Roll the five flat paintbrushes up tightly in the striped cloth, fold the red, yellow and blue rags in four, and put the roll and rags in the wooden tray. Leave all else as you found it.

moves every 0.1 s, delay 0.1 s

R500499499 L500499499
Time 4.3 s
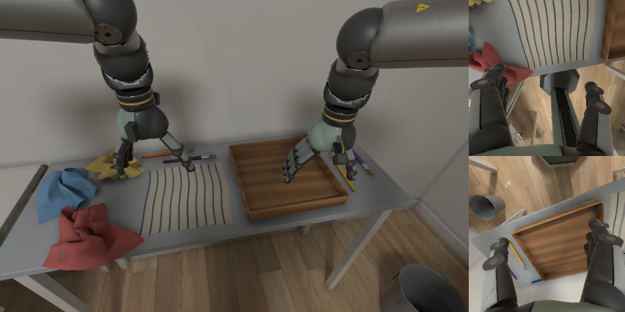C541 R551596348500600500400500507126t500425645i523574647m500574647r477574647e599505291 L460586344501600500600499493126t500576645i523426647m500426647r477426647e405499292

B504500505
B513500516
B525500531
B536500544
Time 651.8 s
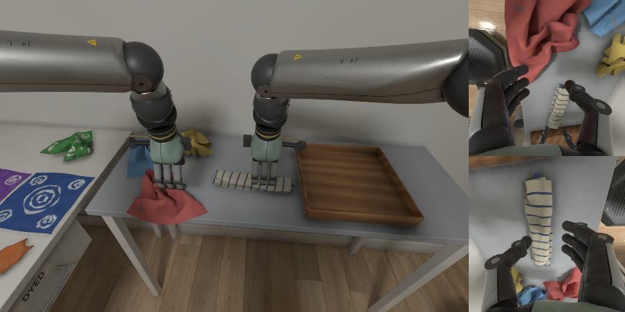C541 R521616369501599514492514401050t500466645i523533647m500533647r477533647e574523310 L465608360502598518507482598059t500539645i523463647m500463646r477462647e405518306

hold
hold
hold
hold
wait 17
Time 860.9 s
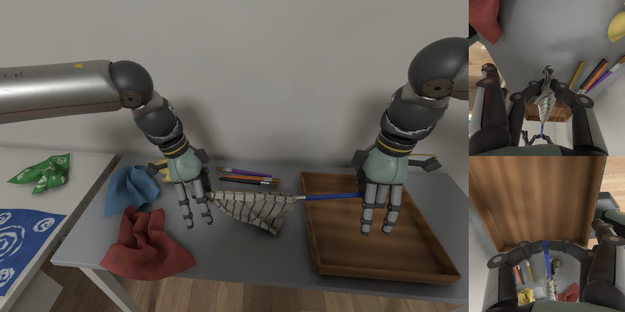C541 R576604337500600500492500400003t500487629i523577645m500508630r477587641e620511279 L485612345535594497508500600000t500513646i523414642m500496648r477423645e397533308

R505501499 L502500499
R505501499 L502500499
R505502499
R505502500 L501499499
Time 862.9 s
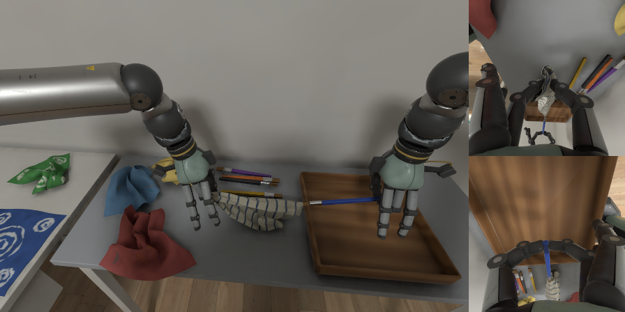C541 R587610338500600500492500400003t500487629i523577645m500508630r477587641e625516276 L489613345535594497508500600000t500513646i523414642m500496648r477423645e400533310

R504501500 L501500499
R505502499 L501499499
R505502499 L501499498
R505501499 L502500498
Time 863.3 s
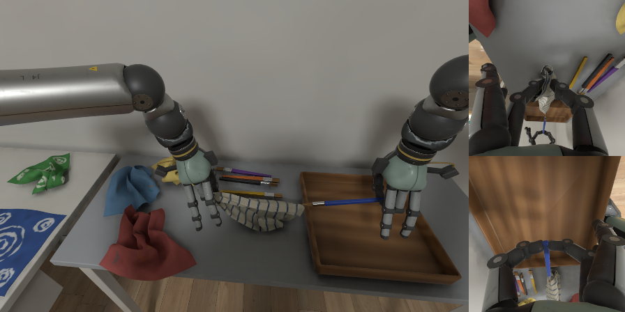C541 R589611338500600500492500400003t500487629i523577645m500508630r477587641e626516276 L490613345535594497508500600000t500513646i523414642m500496648r477423645e400533310

R504501500 L502500499
R504502500 L501500499
R505502500 L501500499
R505501499 L502500499
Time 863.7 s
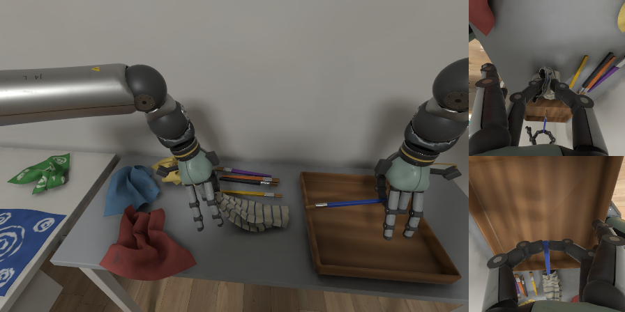C541 R592612338500600500492500400003t500487628i523577645m500508630r477587641e626517275 L490613345535594497508500600000t500513646i523414642m500496648r477423645e401534311

R504501499
R505502500 L501500499
R505502500 L501500499
R504501499 L502500499
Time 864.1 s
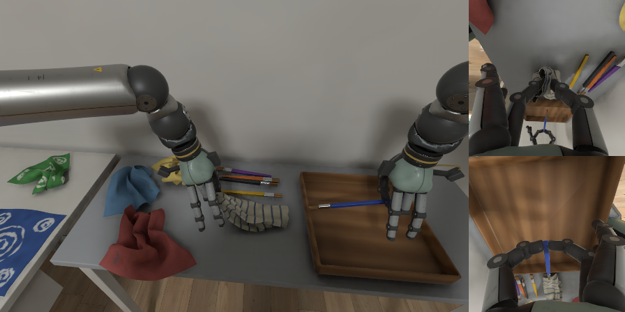C541 R594613339500600500492500400003t500487628i523577645m500508630r477587641e627518275 L491614345535594497508500600000t500513646i523414642m500496648r477423645e401534311

R504501499e498498502
R504502499 L501500499
R504501500 L501500499
R505501500 L501500499
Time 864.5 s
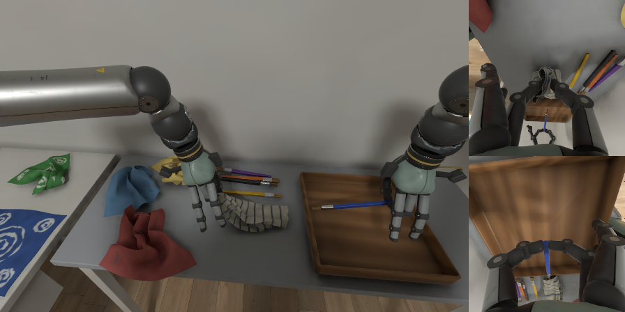C541 R596614339500600500492500400003t500487628i523577645m500508630r477587641e627518274 L492614345535594497508500600000t500513646i523414642m500496648r477423645e402534311

R505502500 L502499499
R505502499 L502500498
R504501499
R504501500 L501500499
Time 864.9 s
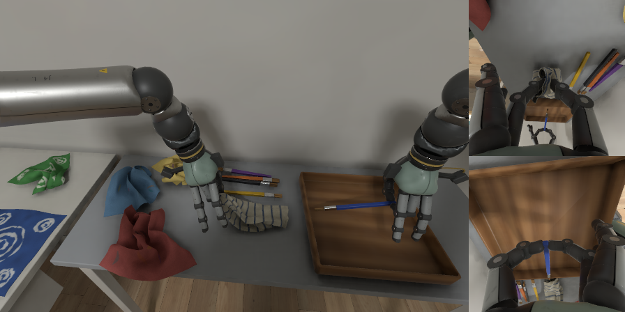C541 R598615339500600500492500400003t500487628i523577645m500508630r477587641e628519274 L493614344535594497508500600000t500513646i523414642m500496648r477423645e403534312

R504501500e502507502
R503501499e503509502 L501500499
R502500499e502507502
hold
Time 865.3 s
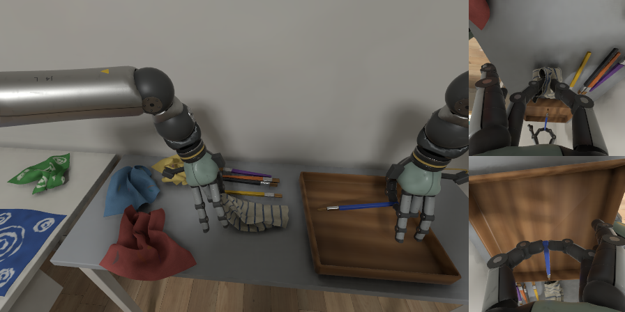C541 R600616339500600500492500400003t500487628i523577645m500508630r477587641e630521274 L493614344535594497508500600000t500513646i523414642m500496648r477423645e403534312

hold
R499499499 L499499499
hold
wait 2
L499499499
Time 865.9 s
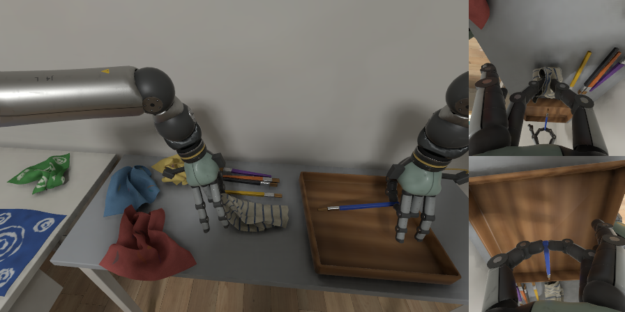C541 R601616340500600500492500400003t500487628i523577645m500508630r477587641e630522274 L494614344535594497508500600000t500513646i523414642m500496648r477423645e403534312

R498498499
hold
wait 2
R500500500 L499497499
R501502500 L499493499501500501500
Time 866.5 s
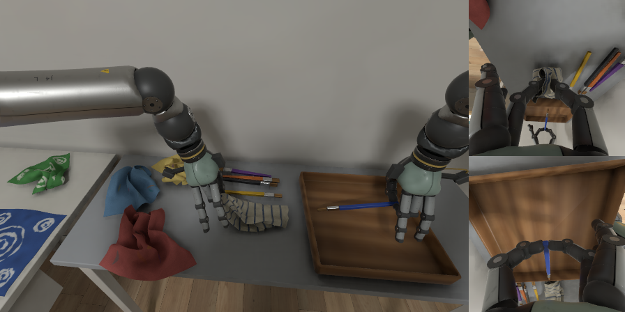C541 R600616340500600500492500400003t500487628i523577645m500508630r477587641e630522274 L494614344535594497508500600000t500513646i523414642m500496648r477423645e403534312

R502504500500501499500 L500487498501500503500e508487500
R503505500500501498500 L502482497501500504500
R504507500500501497500 L502478497501500505500
R504508501500501497500 L501476497500500506500
